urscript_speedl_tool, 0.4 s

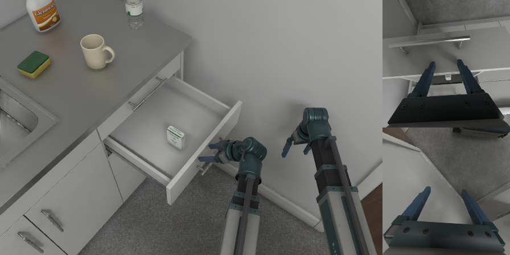R 443 1100 658, 1 100 0, -99 1 -16, 80. L 89 1039 616, -54 75 39, -59 0 -81, 56. Camera 1755, 2 82 57, 100 -3 0

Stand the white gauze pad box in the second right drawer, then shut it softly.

speedl(in_tool([0.000, -0.001, 0.000, 0.00, 0.00, 0.00]), a=5) # right
rq_move(0) # right
speedl(in_tool([-0.096, -0.001, 0.086, 0.00, 0.00, 0.00]), a=5) # left
rq_move(75) # left
